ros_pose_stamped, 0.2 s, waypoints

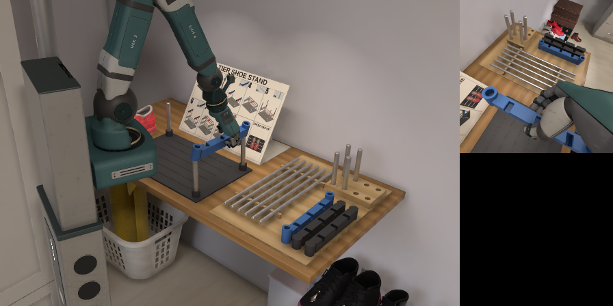R 422 58 180, 16 61 -77, 25 -78 -57, 28, tips 15 26 124, 24 68 125, 7 69 125. Base. Camera -290 -1240 929, 43 76 -48, 88 -48 2
pose: {position: {x: 0.4223, y: 0.0576, z: 0.1799}, orientation: {x: -0.937, y: -0.093, z: -0.116, w: 0.315}}
gripper: {position: 0.0281}
thumb: {thumb_x: 0.0149, thumb_y: 0.0255, thumb_z: 0.1243}
index: {index_x: 0.0241, index_y: 0.0682, index_z: 0.1253}
middle: {middle_x: 0.0068, middle_y: 0.0691, middle_z: 0.1253}
base: {forward: 0.0000, left: 0.0000, turn_left: 0.000}

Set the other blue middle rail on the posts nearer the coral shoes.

pose: {position: {x: 0.4217, y: 0.0596, z: 0.1817}, orientation: {x: -0.937, y: -0.093, z: -0.116, w: 0.315}}
gripper: {position: 0.0283}
thumb: {thumb_x: 0.0151, thumb_y: 0.0260, thumb_z: 0.1243}
index: {index_x: 0.0240, index_y: 0.0684, index_z: 0.1253}
middle: {middle_x: 0.0068, middle_y: 0.0685, middle_z: 0.1252}
base: {forward: 0.0002, left: 0.0000, turn_left: 0.000}
